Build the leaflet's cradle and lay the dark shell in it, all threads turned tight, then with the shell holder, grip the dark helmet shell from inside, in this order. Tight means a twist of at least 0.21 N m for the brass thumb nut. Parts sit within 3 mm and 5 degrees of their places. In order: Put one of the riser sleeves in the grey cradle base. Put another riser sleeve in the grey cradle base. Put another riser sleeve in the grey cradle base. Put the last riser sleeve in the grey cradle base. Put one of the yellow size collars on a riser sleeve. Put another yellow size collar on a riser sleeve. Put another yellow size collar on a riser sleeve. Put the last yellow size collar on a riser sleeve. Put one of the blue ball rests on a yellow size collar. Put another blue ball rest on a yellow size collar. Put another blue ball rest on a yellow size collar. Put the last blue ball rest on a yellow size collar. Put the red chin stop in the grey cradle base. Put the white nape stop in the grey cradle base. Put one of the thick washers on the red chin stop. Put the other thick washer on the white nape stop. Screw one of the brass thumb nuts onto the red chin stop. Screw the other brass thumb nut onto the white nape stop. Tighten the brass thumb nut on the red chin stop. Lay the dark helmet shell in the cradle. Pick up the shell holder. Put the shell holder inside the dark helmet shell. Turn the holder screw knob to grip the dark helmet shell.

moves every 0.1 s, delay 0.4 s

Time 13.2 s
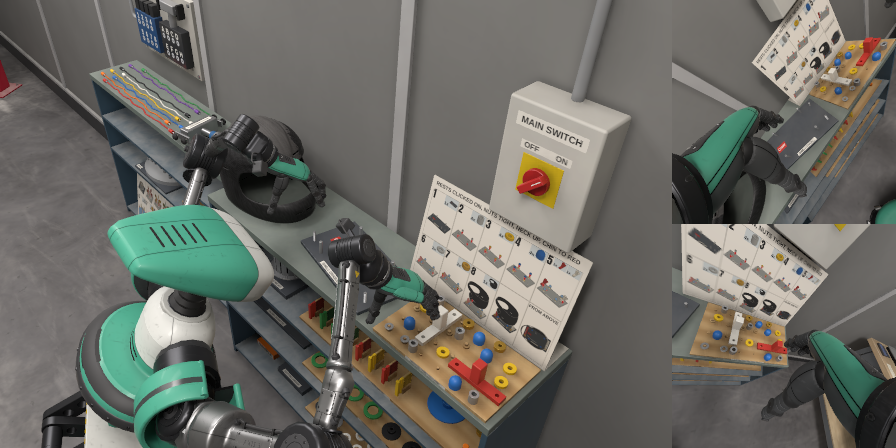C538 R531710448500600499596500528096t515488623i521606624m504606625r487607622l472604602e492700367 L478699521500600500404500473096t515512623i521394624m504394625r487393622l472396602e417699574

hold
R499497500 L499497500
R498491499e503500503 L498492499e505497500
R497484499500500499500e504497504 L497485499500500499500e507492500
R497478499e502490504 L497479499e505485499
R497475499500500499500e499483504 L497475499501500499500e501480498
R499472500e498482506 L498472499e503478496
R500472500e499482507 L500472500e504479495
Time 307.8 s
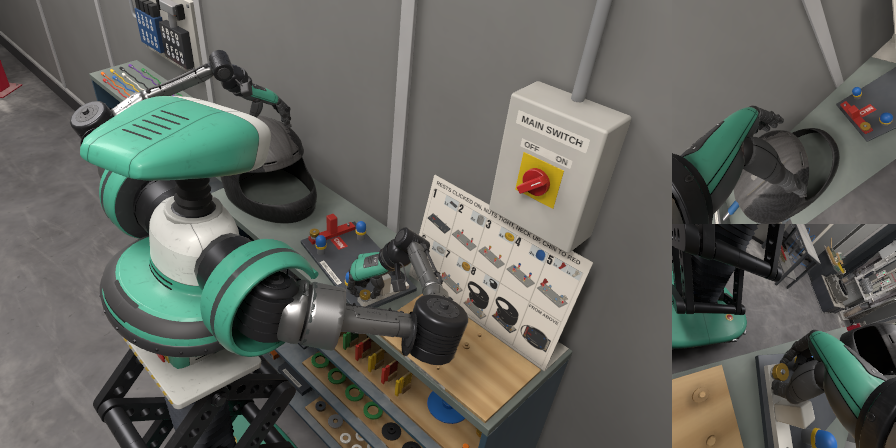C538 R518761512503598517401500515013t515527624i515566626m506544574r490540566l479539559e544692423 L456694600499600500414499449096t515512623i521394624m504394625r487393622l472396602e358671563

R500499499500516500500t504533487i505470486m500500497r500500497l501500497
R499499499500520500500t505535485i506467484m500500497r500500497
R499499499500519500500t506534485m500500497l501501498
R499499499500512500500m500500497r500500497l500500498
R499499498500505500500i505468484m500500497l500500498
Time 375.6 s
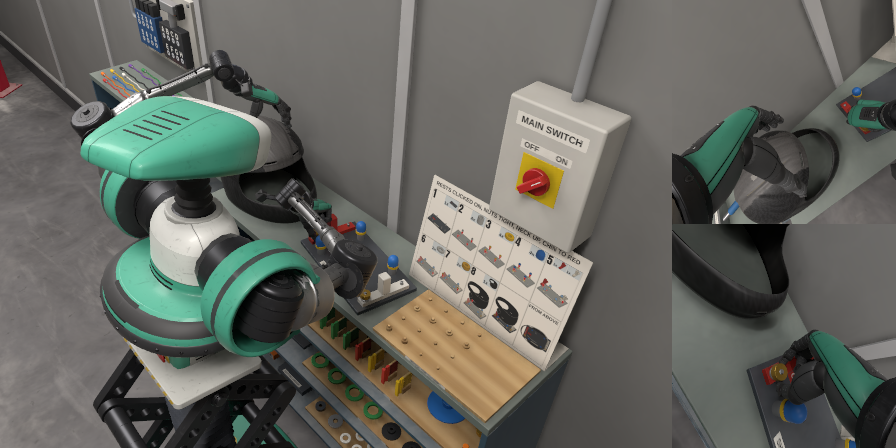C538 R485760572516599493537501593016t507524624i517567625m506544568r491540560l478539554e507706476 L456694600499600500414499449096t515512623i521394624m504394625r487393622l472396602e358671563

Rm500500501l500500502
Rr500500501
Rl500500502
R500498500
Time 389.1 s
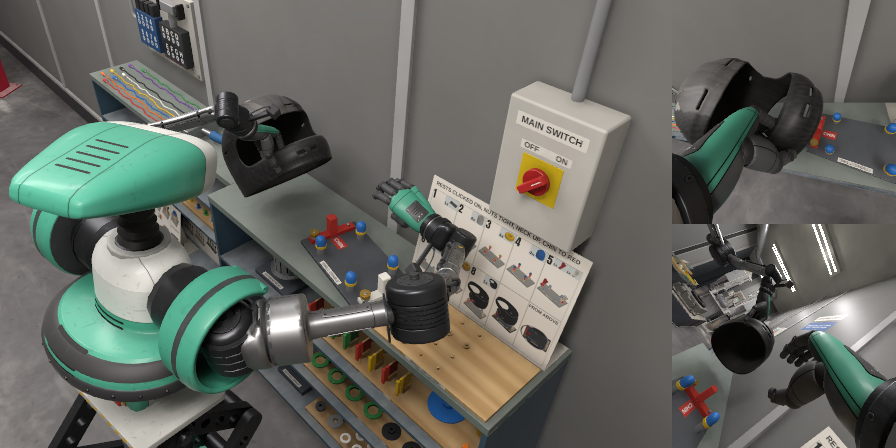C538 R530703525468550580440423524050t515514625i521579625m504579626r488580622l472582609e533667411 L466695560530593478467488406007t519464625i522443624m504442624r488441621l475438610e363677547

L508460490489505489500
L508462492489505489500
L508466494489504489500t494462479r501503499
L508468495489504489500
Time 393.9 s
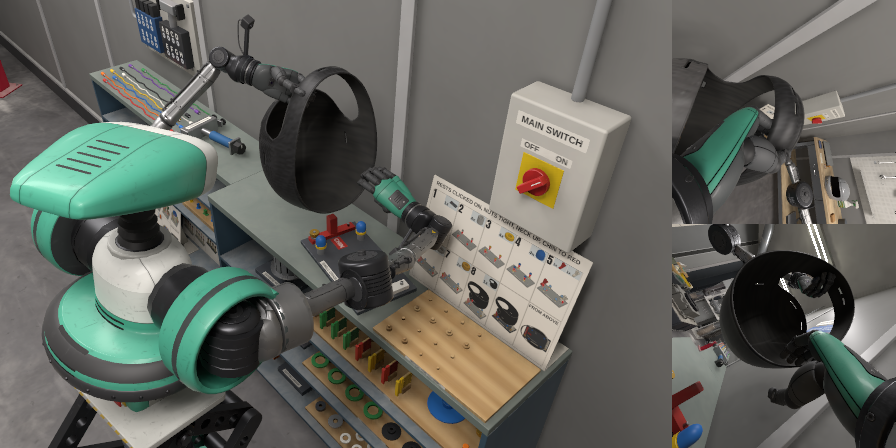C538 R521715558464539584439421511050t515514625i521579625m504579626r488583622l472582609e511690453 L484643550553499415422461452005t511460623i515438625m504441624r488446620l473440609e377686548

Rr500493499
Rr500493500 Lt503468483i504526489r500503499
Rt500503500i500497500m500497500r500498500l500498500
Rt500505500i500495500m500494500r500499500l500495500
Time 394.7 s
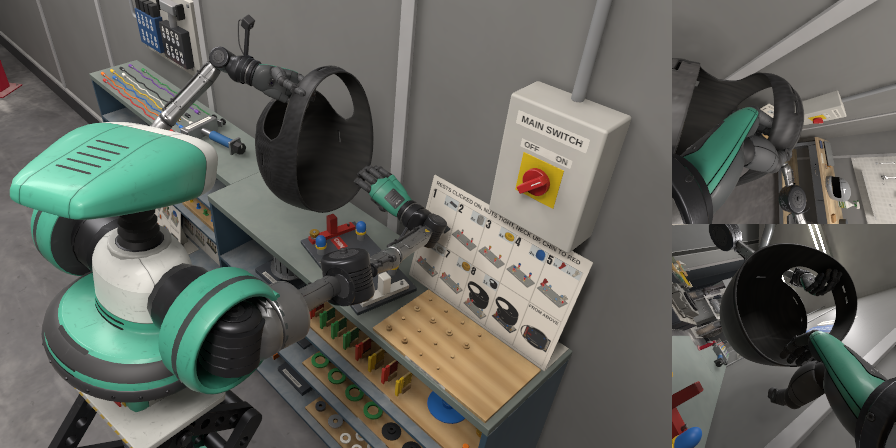C538 R520716560464539585439421510048t515515625i521578625m504579626r487584621l472581609e506693456 L484643550553499415422460452006t515460623i522438626m505442624r488447619l473440609e377686548

Rt499503500i500495500r500499500l500495500
Rt499504500i501500500l500495500 Li499525490r500502499
Rt500504500i500501500l500495500
Rt500504500l501495500 Li498527488
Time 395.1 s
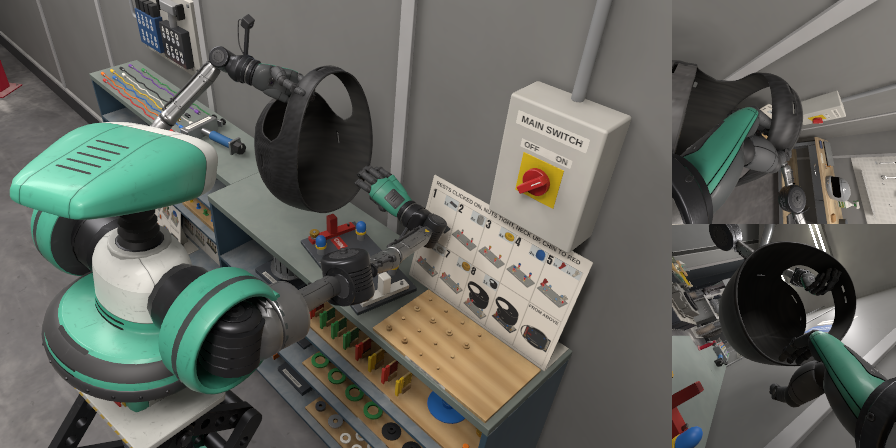C538 R520716560464539585439421511040t516521624i521571625m504580626r488586621l472574609e506693456 L484643550553499415422460452005t513460623i519438626m504442624r488447619l473440609e378686548

Rt500504500l500495500
Rt500504500l500495500
Rt500504500l500495500
Rt500504500l500495500
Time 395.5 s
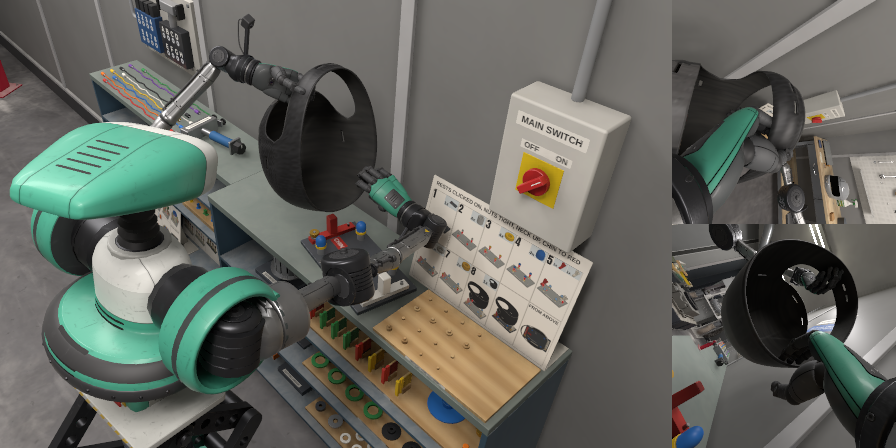C538 R520716560464540585439421511034t515525625i521571626m504578626r488585621l472568609e506693456 L484643550553498415422460452005t514460623i520439626m504442624r488447619l473440609e378686548

Rt500503500l500495500
Rt500503500l500495500
Rt500504500l501494500
hold
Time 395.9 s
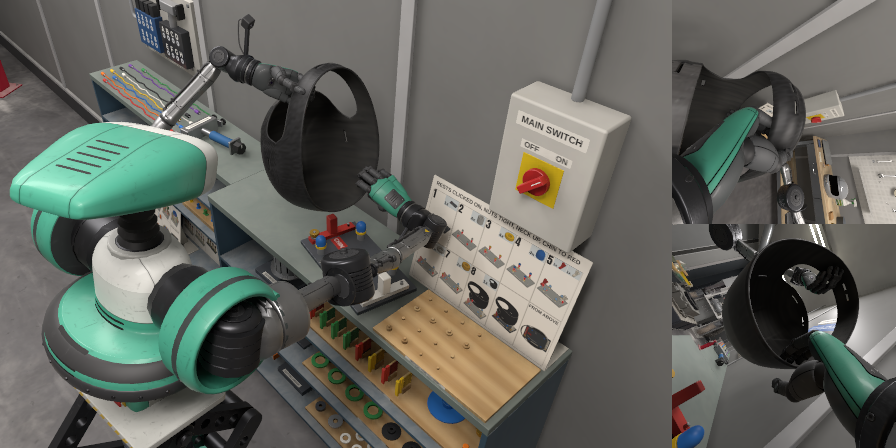C538 R520716560464540584439421511030t515530625i521571626m504578626r488584621l472561609e506693456 L484643550552498415421460453005t514461624i520439626m504442624r488447620l473440609e378686548

Rt500504500
Rt500504500l500499500
Rt500504500
Rt500504500
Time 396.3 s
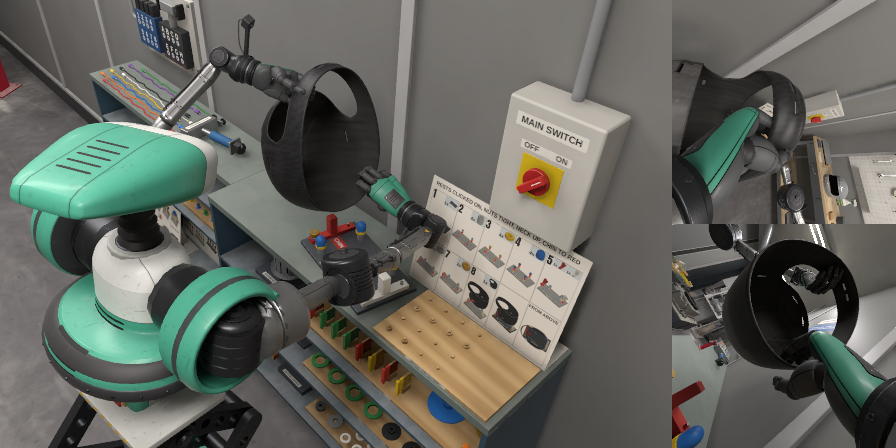C538 R520716560464540584439421511025t515534625i521571626m504578626r488584621l472554609e506693456 L484643550552498415421460453005t514461624i520439626m504442624r488447620l473440609e378686548

Rt500504500
Rt500504500
Rt500509497i500493499m500495499r500499500l500516500
Rt499502500i500497500m500497500r500498500l499509500
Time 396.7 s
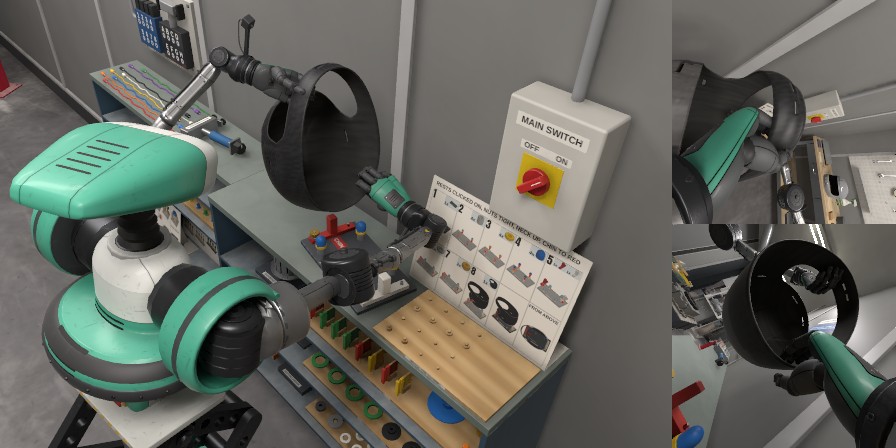C538 R520716560464540584439421511021t515539625i521571626m504578626r488584621l472553609e506693456 L484643550552498415421460453005t514461624i520439626m504442624r488447620l473440609e378686548

Ri500495500m500494500r500495500l500497499
Ri500501500m500495500r500495500l501494500
Rt500499500m500494500r500495500l501494500
Ri500501500m500494500r500495500l501497500
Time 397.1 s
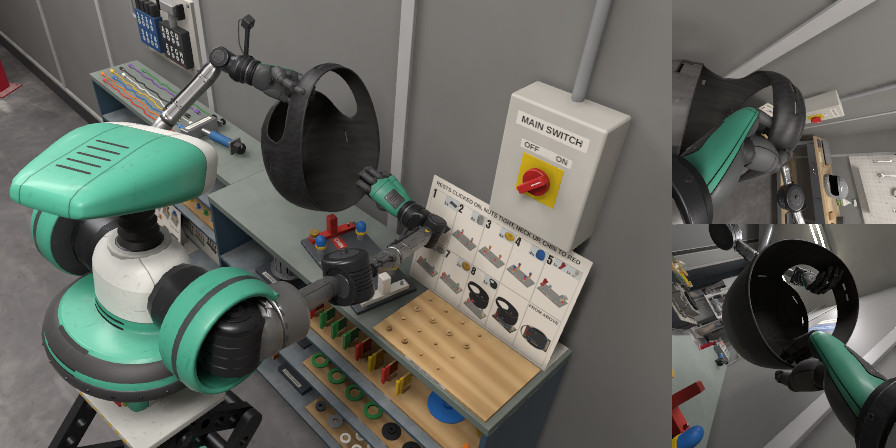C538 R520716560464540584439421511011t516546623i521568625m504576625r488584621l472560610e506693456 L484643550552498415421460453005t514461624i520439626m504442624r488447620l473440609e378686548

Rt501508496i500493499m500497499r500499500l500509500 Lt501468483r500504498
Rt503522489i499485496m501495497r500497500l500511500
Rt505533480i499479493m501492496r500495500
Ri499479492m501490496
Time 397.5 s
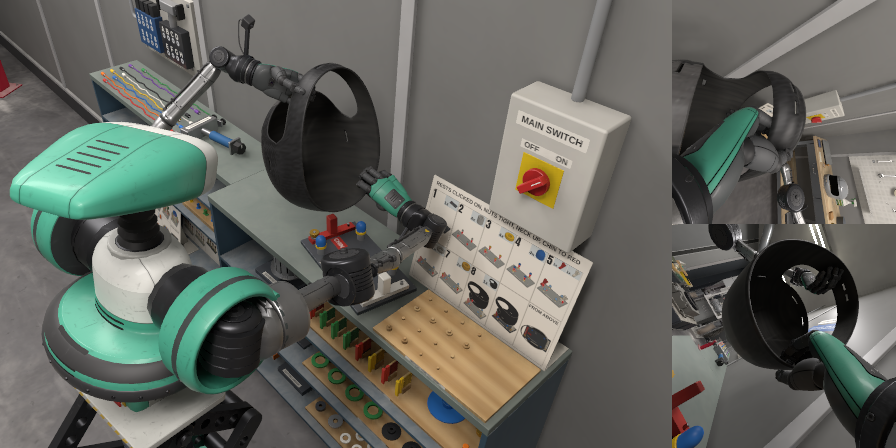C538 R520716560464540584439421511011t515544624i521569625m504570626r488579621l472555609e506693456 L484643550552498415421460453005t514461623i520439626m504442624r488447620l473440609e378686548

Rt505527483r500494499l501505500
Rr500493499l502505500
hold
hold
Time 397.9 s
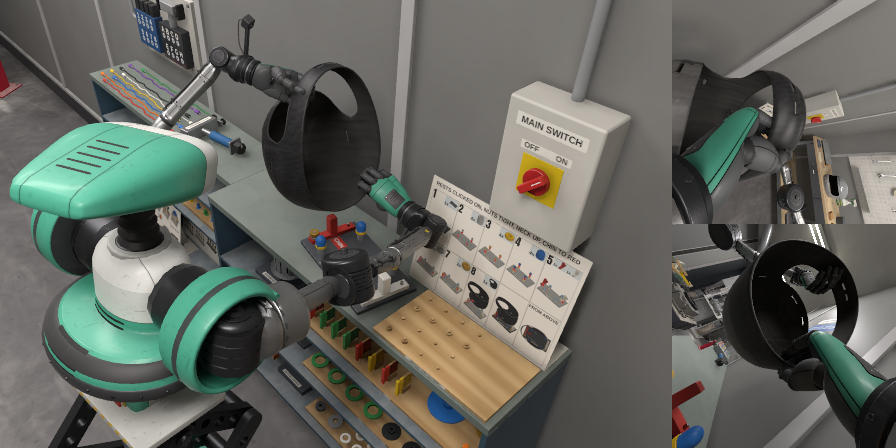C538 R520716560464539585440421511001t515551621i521566625m504569625r488578622l471560609e506693456 L484643550552498415421460453005t514461624i520439626m504442624r488447619l473440609e378686548

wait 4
R508498495497500497500e515488489 L501500499500501498500
R515497488494501495500e531477478 L503502499497501496500
R522496480491502493500 L505506500494501494500
R523494475490502491500 L505506500492502492500
R526493471487502490500 L505510501490502491500
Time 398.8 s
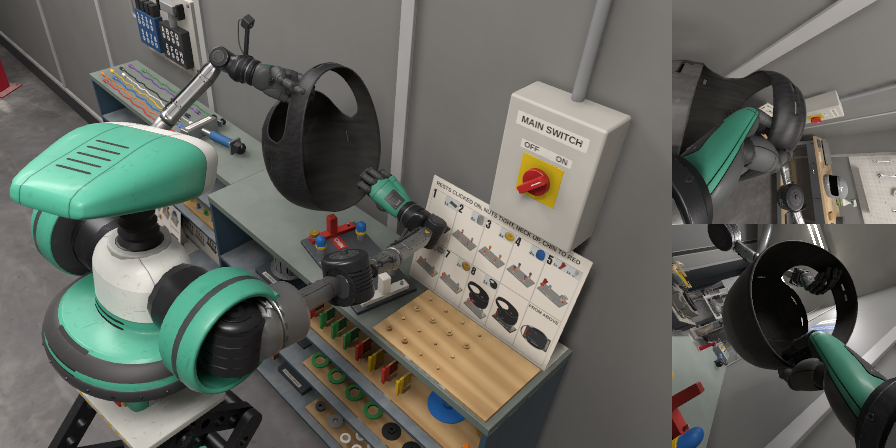C538 R520716560464539584440421511001t515551621i521566625m505569625r488578621l471559608e508692455 L484643550552497415421460453005t514461624i520439626m504442624r488447619l473440609e378686548

R527491470486502489500m499490497l503506501 L504513503489502490500
R526490471485502488500e516470475 L503517506488503489500
R524490474484502488500e511475479 L502519508487503488500
R521489477484502488500e507476483 L501521509487502488500
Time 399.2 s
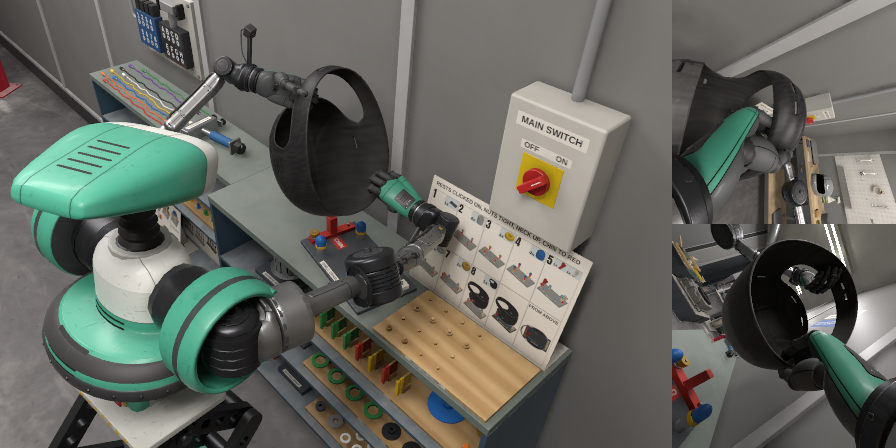C538 R529715551470553580433429522001t515551621i521566625m505569625r488578621l471559608e522679442 L486645551550482415417462459005t514461624i520439626m504442624r488447619l473440609e379694546

R518489479485502488500e505477488 L500524509487502489500
R515489482485502488500e502478492 L498526510487502489500
R512489485485502488500l505506501e500479497 L498528511487502489500t501468484r501505498
R509489488485502488500e497479499 L497530512487503489500
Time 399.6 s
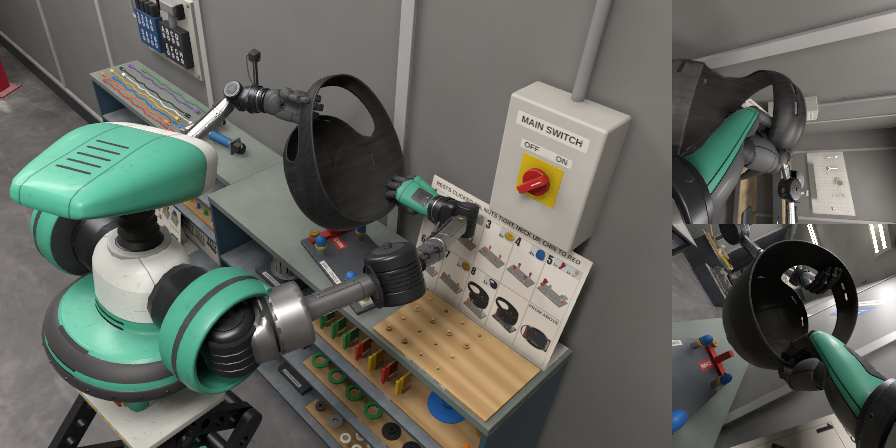C538 R541713539482572567424447537001t515551621i520566625m504569625r488578621l471559608e527668433 L487652554542458420410469469005t514461624i520440626m504442624r488447619l473440609e382706541

R506489490485502488500e495481502 L496532512487503489500e519525477
R503489493484502488500e493483506 L495533513487502488500e522523475
R501490496484502488500t506526484i500479492e491485510 L495536513487502488500e526520474
R499490499485502488500e490486513 L494536514487502489500e528514475
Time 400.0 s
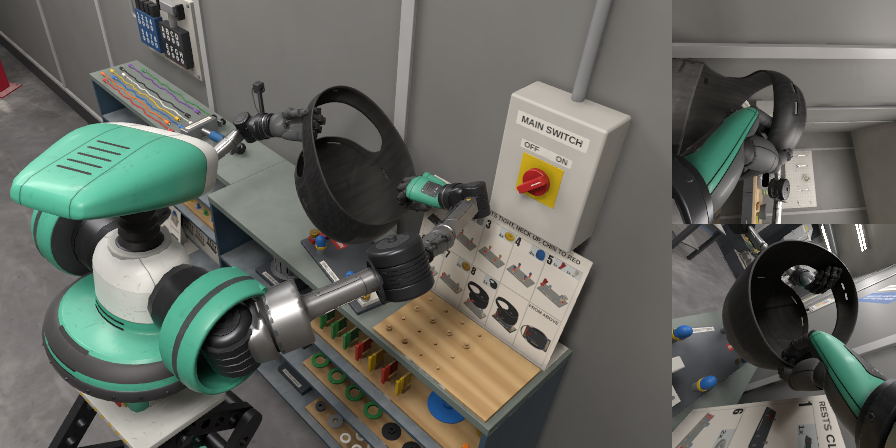C538 R548710532496586551418468548001t515551621i520566625m504569625r488578621l471559608e527660430 L486663560532436430405477478005t514461624i520440625m504442624r488447619l473440609e387718534

R496491501486502489500e489487514 L494537513488503489500
R495492502487502490500e489490517 L494533511489503490500
R494494503489501491500e490494516 L495528509491502492500
R494495504491501493500e491498514 L496522507493501494500
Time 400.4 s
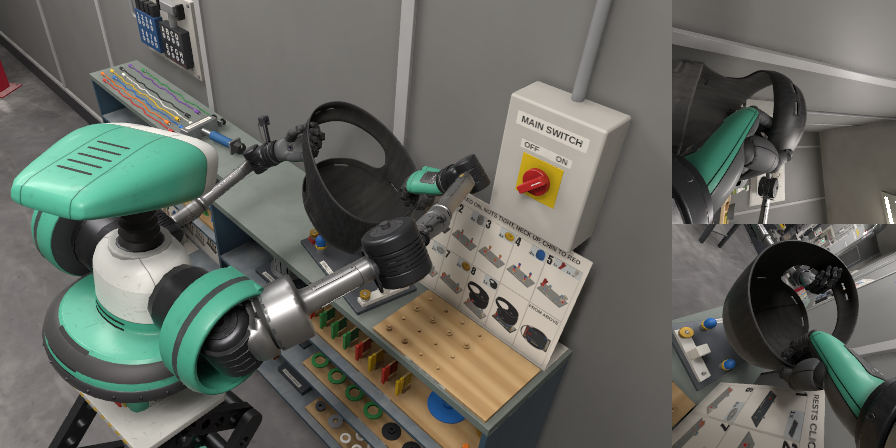C538 R550706529512594532417492555001t515551621i521566625m504569625r488578621l471559608e524654433 L483677567518419444402489484005t514461624i520440625m504443624r488447619l473440609e397726524

R494496503493501495500l506506500 L496515505496501495500
L498507502498500497500t502467483m500503498r501505497
hold
L500498498
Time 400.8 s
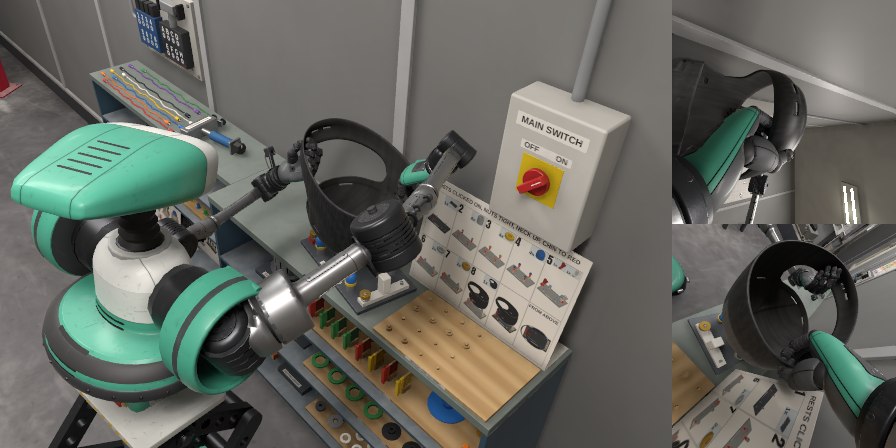C538 R549704530525596516418512556001t515551621i522565625m504569625r488578621l471559608e520651438 L480691572506409458401499488005t514462624i520440625m504443624r488447619l473440609e404725521

hold
hold
hold
hold
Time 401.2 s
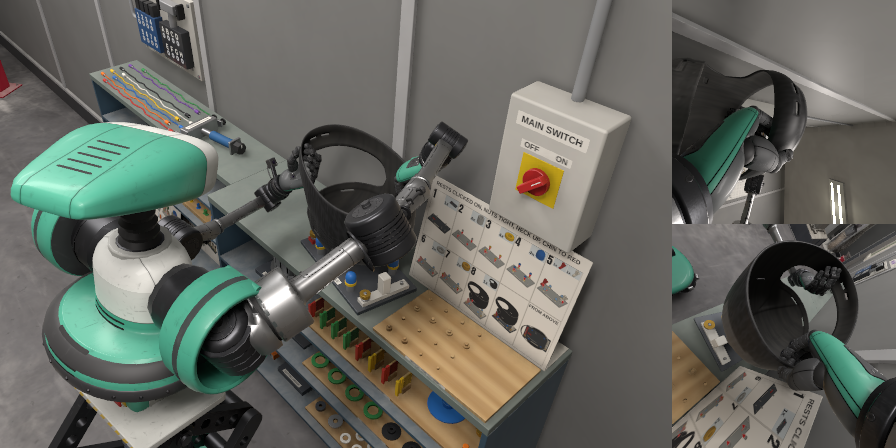C538 R548704530528595512419517556001t516551621i522565625m504569625r488578621l471559608e519651440 L480695574502408462401502489005t514462624i520440625m504443624r488447619l473440609e405724521

R498502500497499499500 L499503499499499500500
R498507501496499500500r500493498l507507501 L498508498498499501500
R498509502496499500500 L497511498498498501500
R498508502497498500500 L498510499498498501500
R499505501 L499507499
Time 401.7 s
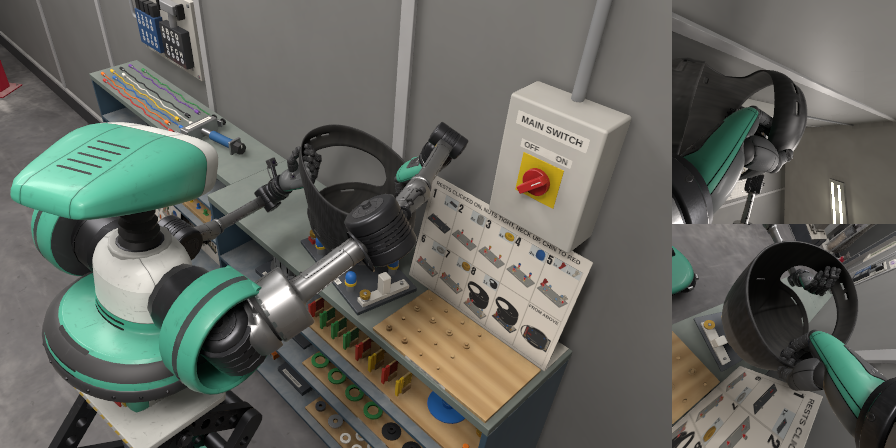C538 R548704530528595511419517556001t516551621i522565625m504569625r488578621l471559608e519652441 L480695574502408462401502489005t514462624i521440625m504443624r488447619l473440609e405725521

R499505499 L499505498i499525488m500503499r500504498
R499503499 L500503498
R499502499 L500502499
Ri498479492r499494499l508507500
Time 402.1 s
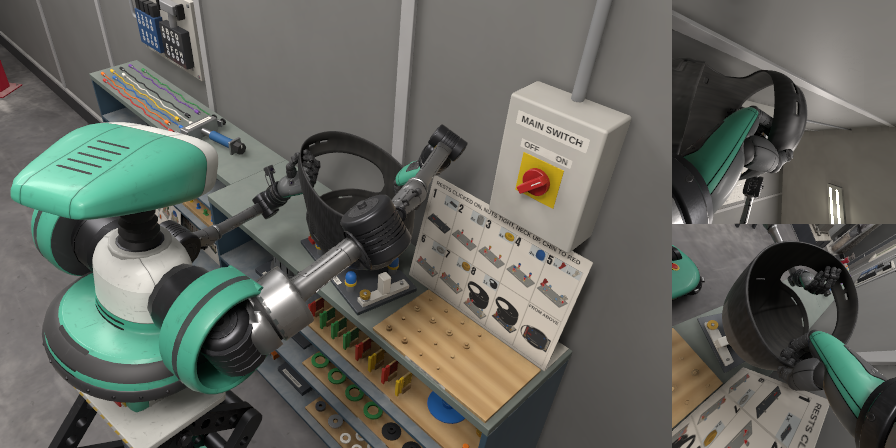C538 R548708531526596509418518554001t516551622i522565625m504569625r488577621l471559608e517655444 L479700574504406465401500487005t514462624i521440625m504443624r488447619l473440609e404727519

hold
hold
R499499499
hold
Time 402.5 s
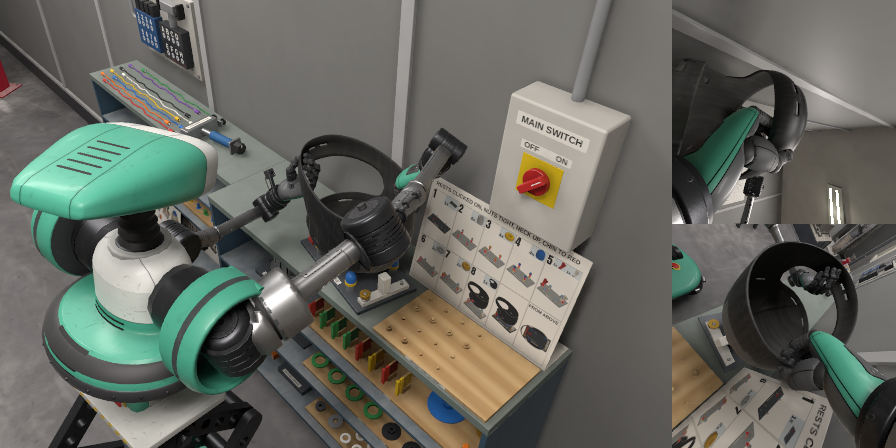C538 R548710531526596509418518554001t516551622i522565625m504569625r488577621l471559608e517656444 L479702574504406465401500487005t514462624i521441625m504443624r488447619l473440609e405726520

hold
Rm500490496l508509501
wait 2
R499499499t502514493i499489497m500495498r500497500l503504500 L500500499499500500500t501483494i499513495m500501500r500502499
Rt500499500i500499500m500499500r500499500l500500499 Lt499500500i500501500m500501500r500501500
Ri500501500m500501500r500501500l500501500 Lt500501500i500499500m500499500r500499500l500499500
Rt501499500i500501500m500502500r500502500l500503501 L500499499500499500500t500501500i500498500m500498500r500498500l500498500
Rt501499500i500502500m500503500r500503500l502504501 Lt500501499i500498500m500497500r500497500l500497500
Rt500498500i500502500m500503500r500503500l501504500 Lt500501499i500497500m500496500r500497500l500496500
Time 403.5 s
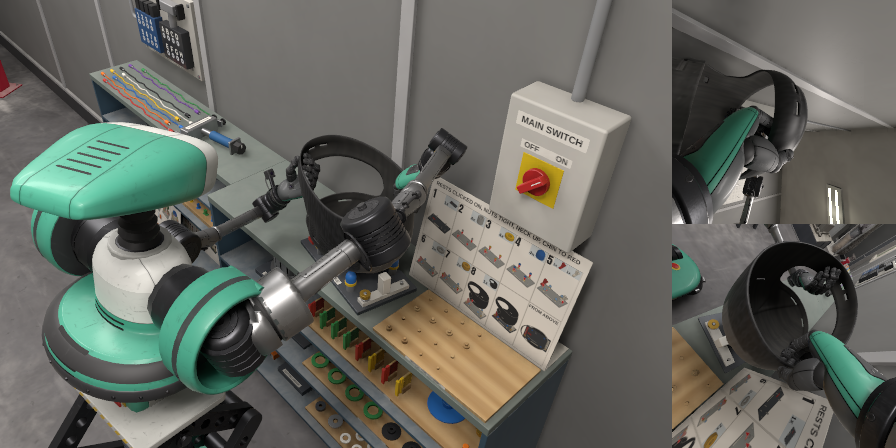C538 R548710531526596509417518554002t515550622i521566625m504569625r488578621l473558608e518656444 L479702574504406467401500487007t514463624i521440625m504442624r488447619l473440609e405726519

Rt499484502i500508500m500509500r500509500l501511501 Lt500510500i500492500m500491501r500490501l500491500
R499500500499500500500t499473502i500515499m500513500r500514500l501522501 Lt501518500i500487500m500486501r500489502l500488501
Rt500474502i500514499l502526500 Lt501520500i500484500m500484501r500485502l500486500
Rt500483501i500506500m500505500r500505500l501521499 Lt500518500i500483500m500483500r500483502l500482500
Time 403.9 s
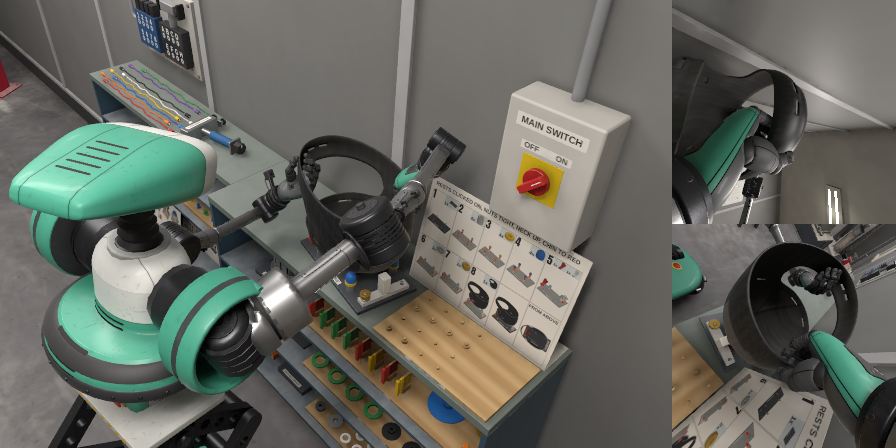C538 R548710531527596508418519554008t516548622i521569626m504572625r488581621l473561608e517656445 L479702573504406467401500487012t514466624i521438626m504440624r488444619l473437609e404727519

Rt500492500i500498500m500499500r500498500l504521496 Lt500515500i500484500m500482500r500479501l499482499
Ri500495500m500497500r500496500l504519495 Li500490500m500488500r500483500l500489499
Ri500495500m500496500r500496500 Li500496500m500495500
Rt500499500i500496500m500496500r499495500l503517495
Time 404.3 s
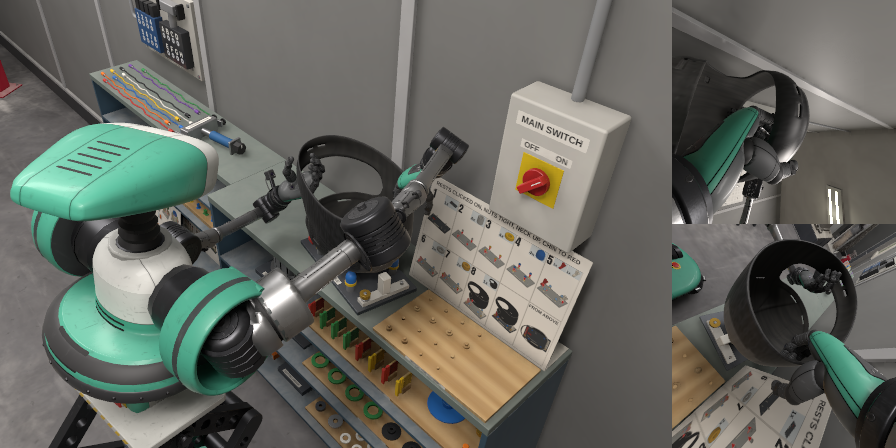C538 R549709530527596508419518555048t515521624i521584625m504585625r488594621l471577611e517656444 L479702573505406466401500487050t515486624i521420626m504421625r488428622l473419609e405727519

Rm500495500r499494500l504517495
R493504501m500495500 Lr500499500
Rr499493501
Rr499493501l505516494
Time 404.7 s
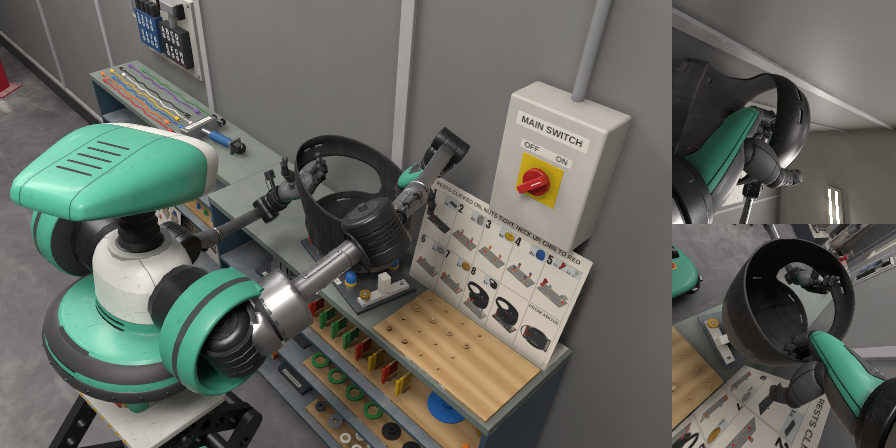C538 R549709531526596508419517556048t515517624i521578625m504583625r488593621l470582610e518655444 L479702573505406466401500487070t515496624i521411626m504410625r488411622l473408608e404727519

Ri499499500m500495499r499492501l506516494
Rr499492500
Rr499491500l507515494
Rr499490500
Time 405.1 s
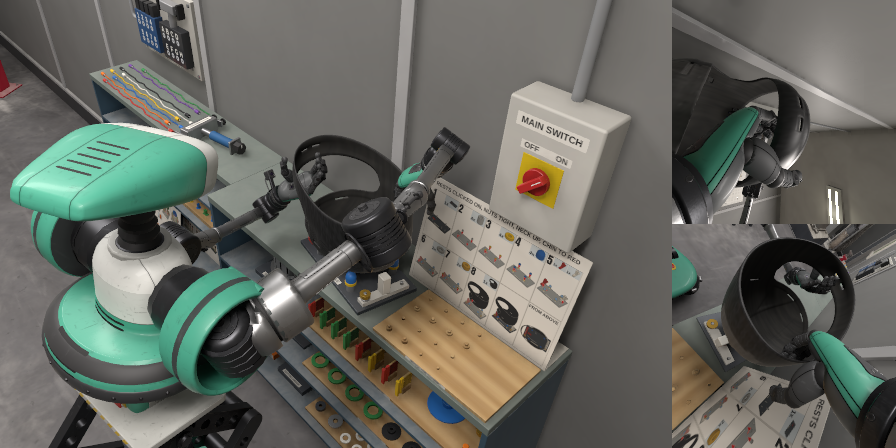C538 R549708531526596509419517556047t515517624i521577625m504581626r488592621l468584610e518655444 L479702573505406466401500487070t515496624i521411626m504410625r488410622l473408608e404727519

Rl508515495
Ri501500500m499495499r499490500l508515495
Rr499489500
Rr499489500l509514495
Rr499488500
Rm500495499 L499501503
R495505501m500494499r499488500l510514494
Rr499487500l510515494
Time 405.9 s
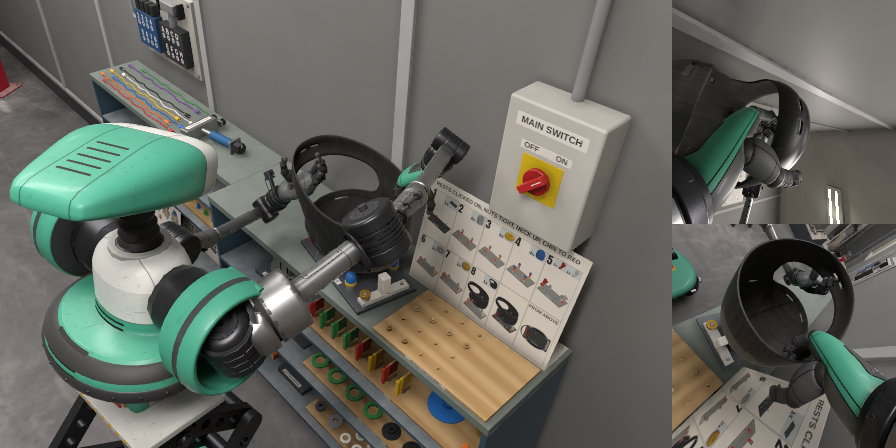C538 R549708531526596509419516556046t515517624i521577625m504581625r488592621l468584609e518655444 L479702573505406466401500487070t515496624i521411626m504410625r488410622l473408608e404727519

Rl510515494
Rl510515494
Ri500505500m500505500r500501500l514506497
Ri499515500m500517501r501510500l516493499
Rm500517501r500513498
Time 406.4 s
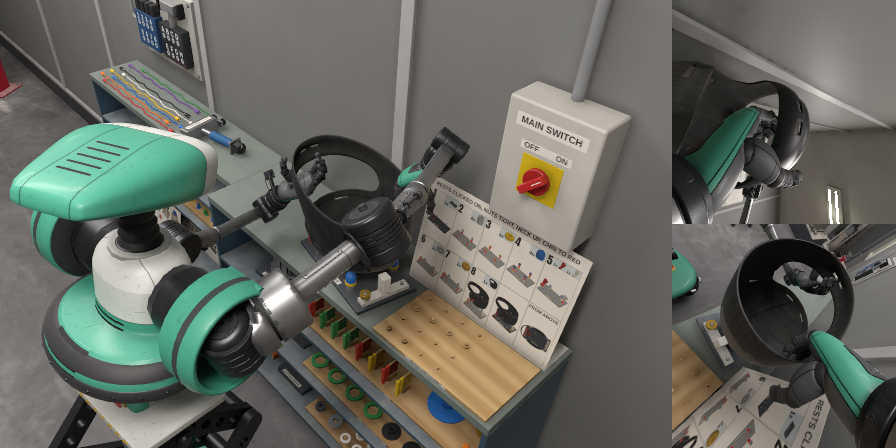C538 R549708531525596509419516556046t515517624i521577625m504580625r488591621l469584609e518656444 L479702574505406466401500487070t515496624i521411626m504410625r488410622l473408608e405726519

Ri500510500m500517500r499514497l512495499
Ri500506500m500508499r499507499l510499498
Ri500504500m500501499r500502501l510499498
Rl511498498
Ri500501500m500497500r500500502l511498498
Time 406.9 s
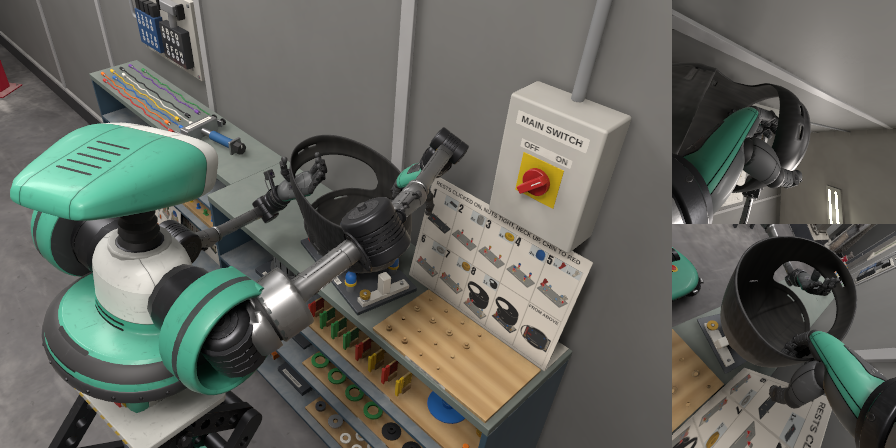C538 R548710531526596508418518555061t515517624i521591625m504596626r489602620l477576610e517656445 L479702574505406467401500487070t515496624i521411626m504410625r488410622l473408608e405726519

Rr500500501l512498497
Rl512498497
Rl512498497
Rl512498497
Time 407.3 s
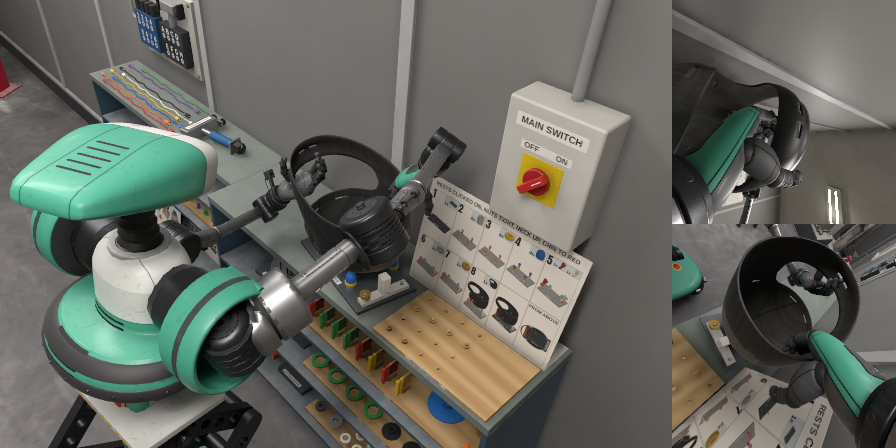C538 R548709531527596507418519554065t515517624i521595625m504600625r489607621l478572610e517656445 L479702574505406467401500487070t515496624i521411626m504410625r488410622l473408608e405726519

Rl512497497
Rl513497497 Lt500498500m500502500r500502500l500503501
Rl513497496 L498502501499506501500t500492500i500506500m500507500r500507500l500509501
Rl513497496 L496506501499512503500t500488500i500510500m500512500r500512500l500512501
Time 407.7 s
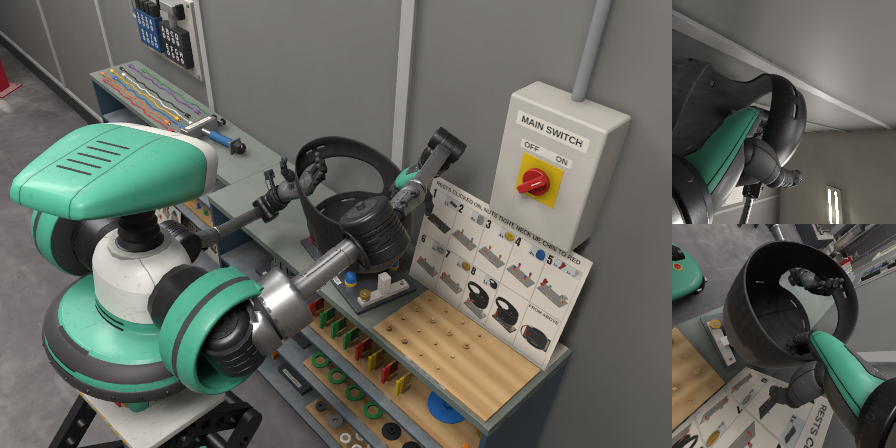C538 R548710531527596507418519554065t515517624i521596625m504598626r489607621l479568610e517656445 L479702574505406467401500487070t515496624i521411626m504410625r488410622l473408608e405726519

Rl513497496 L495508502499516505500i500510500l499504500
Rl513497496 L494508502498516505500t500496500i500504500m500505500r500505500l499503500
Rl513497496 L495505502499511503500t500502500m500501500r500502500
Rl513496496 Lt500496500i500503500m500502500
Rl513496496 Lt499500500i500502500m500501500l500499500
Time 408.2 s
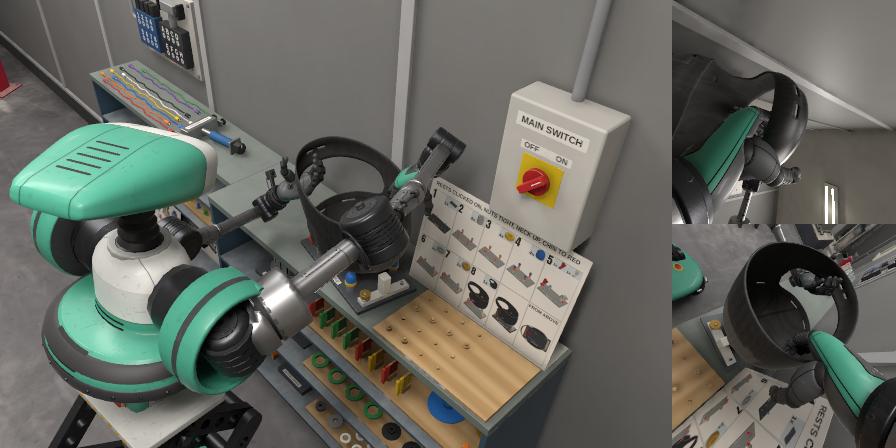C538 R548710531527596507418519553065t515517624i521596625m504598626r489607621l480564610e517656445 L478704574504406467400497498053t515487624i521418626m504419625r488419622l473419610e406722524

Rl513497496 L500499499500500500500t500496500i500503500m500501500l500501500
Rl513497496 Lt500499500i500501500
Rr499500500l513498496
Rl513498496
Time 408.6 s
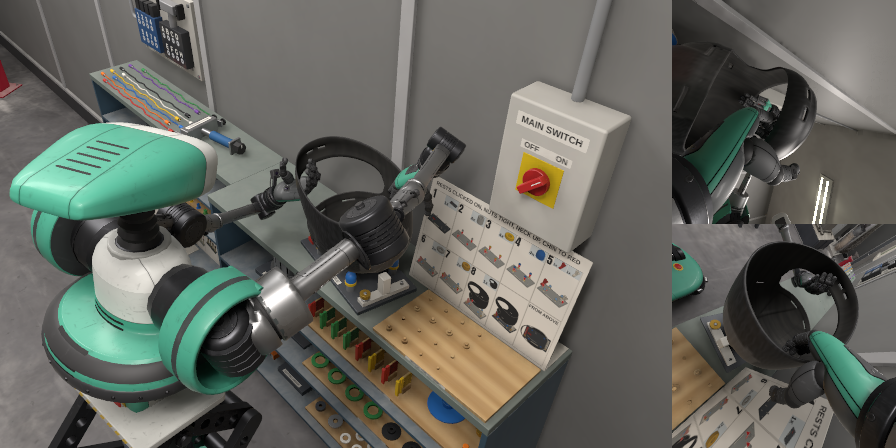C538 R548710531527596507418519553065t515517624i521596625m504598626r489607621l481562610e517656445 L476706575503405468401493511047t515484624i521422626m504423625r488422622l472420610e408716528

Rl513498496 Lt500501500
Rl513498496 L500500499
Rl513498496
Rl513498496 L500500499
Rl513498496
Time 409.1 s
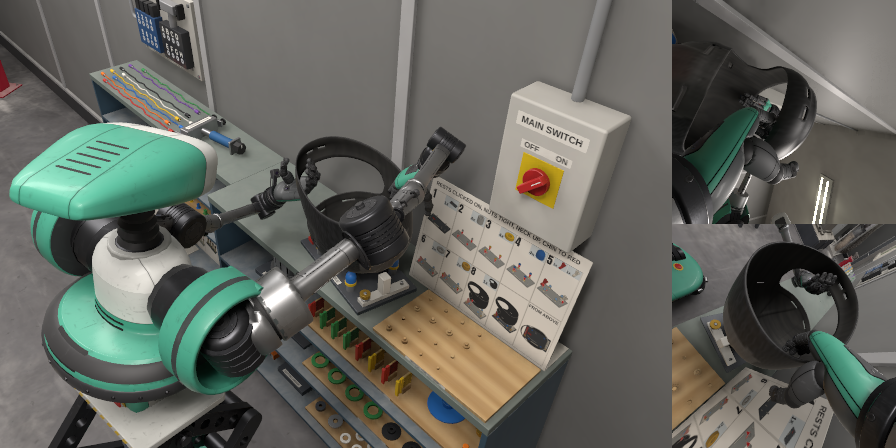C538 R548710531527596507418519553065t515517624i521596625m504598626r488607622l481561610e517656445 L477706575503405468401493511045t515483624i521423626m504423625r488423622l472421610e408717527

Rl513498496
Rl513498496
Rl513498496 Lt500496500i500506500m500505500r500505500l500503500
Rl513497496 L500499500t500495500
